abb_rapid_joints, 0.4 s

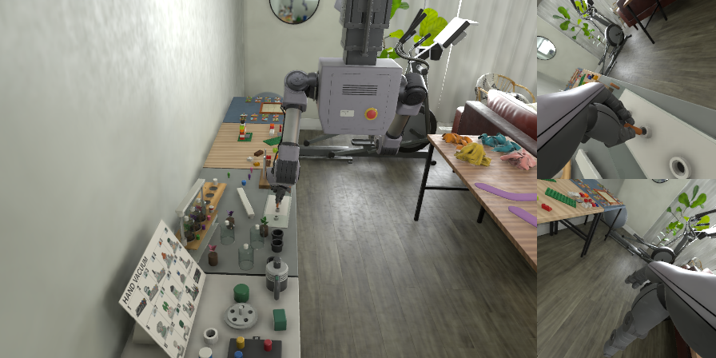R joints 23 -3 76 -3 -62 1, 619 -250 203, 0 0 -100, 100 0 0, 96, tips 15 -12 123, 26 105 124, 5 106 125, -16 106 122, -40 102 103. L joints -45 5 113 12 -29 -32, 194 287 69, 8 19 -98, -91 41 0, 3, tips 14 -37 125, 21 -56 126, 5 -55 125, -12 -42 56, -28 -39 52. Torso joints 688. Base. Camera -1537 257 1092, 89 4 -46, 5 -100 1
T_ROB_R: MoveAbsJ [23.5,-2.6,75.8,-2.9,-62.3,0.8], vmax, fine, tool0;
T_ROB_R: g_MoveTo 96.0;
T_ROB_R: Set_thumb [15.0,-12.1,123.1];
T_ROB_R: Set_index [25.9,105.4,124.4];
T_ROB_R: Set_middle [5.0,106.3,125.3];
T_ROB_R: Set_ring [-16.1,106.2,121.7];
T_ROB_R: Set_little [-39.7,102.0,103.2];
T_ROB_L: MoveAbsJ [-45.4,4.9,112.8,12.3,-29.4,-32.1], vmax, fine, tool0;
T_ROB_L: g_MoveTo 3.2;
T_ROB_L: Set_thumb [14.4,-37.1,124.8];
T_ROB_L: Set_index [21.1,-55.5,126.4];
T_ROB_L: Set_middle [5.0,-55.1,125.2];
T_ROB_L: Set_ring [-11.7,-41.9,56.2];
T_ROB_L: Set_little [-27.6,-39.4,51.6];
Set_torso [688.4];
Set_base [0.0,0.0,0.0];

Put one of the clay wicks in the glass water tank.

T_ROB_L: MoveAbsJ [-45.0,7.3,112.3,17.9,-30.0,-31.9], vmax, fine, tool0;
T_ROB_L: g_MoveTo 0.0;
T_ROB_L: Set_thumb [17.3,-53.9,119.0];
T_ROB_L: Set_index [20.2,-44.7,122.4];
T_ROB_L: Set_middle [5.0,-48.5,122.3];
T_ROB_L: Set_ring [-11.5,-41.1,56.6];
T_ROB_L: Set_little [-27.3,-39.4,51.5];
